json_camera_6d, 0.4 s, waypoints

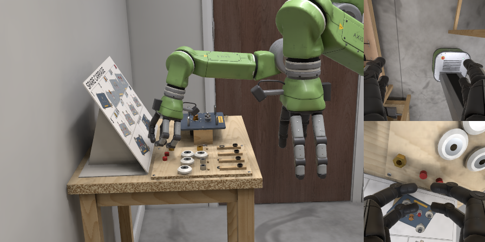R -64 74 1360, -26 95 16, 39 26 -88, 18, tips 19 -17 131, 18 17 131, -18 17 131, -18 -17 131. L 219 63 857, 5 95 30, 1 -30 95, 126, tips 18 74 147, 18 -74 147, -18 -74 147, -18 74 147. Base. Camera 1336, -5 -95 -30
{"right": {"position": [-0.064, 0.074, 1.360], "rotation": [0.881, 0.168, 0.442, 0.394, 0.255, -0.883], "gripper": 0.018, "thumb": [0.019, -0.017, 0.131], "index": [0.018, 0.017, 0.131], "middle": [-0.018, 0.017, 0.131], "ring": [-0.018, -0.017, 0.131]}, "left": {"position": [0.219, 0.063, 0.857], "rotation": [-0.999, 0.046, 0.021, 0.007, -0.298, 0.954], "gripper": 0.126, "thumb": [0.018, 0.074, 0.147], "index": [0.018, -0.074, 0.147], "middle": [-0.018, -0.074, 0.147], "ring": [-0.018, 0.074, 0.147]}, "base": [0.000, 0.000, 0.000]}

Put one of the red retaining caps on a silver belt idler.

{"right": {"position": [-0.063, 0.083, 1.363], "rotation": [0.885, 0.154, 0.439, 0.394, 0.256, -0.883], "gripper": 0.018, "thumb": [0.019, -0.018, 0.130], "index": [0.018, 0.017, 0.131], "middle": [-0.018, 0.018, 0.131], "ring": [-0.018, -0.018, 0.131]}, "left": {"position": [0.219, 0.064, 0.857], "rotation": [-0.999, 0.045, 0.021, 0.006, -0.298, 0.955], "gripper": 0.126, "thumb": [0.018, 0.074, 0.147], "index": [0.018, -0.074, 0.147], "middle": [-0.018, -0.074, 0.147], "ring": [-0.018, 0.074, 0.147]}, "base": [0.000, 0.000, 0.000]}
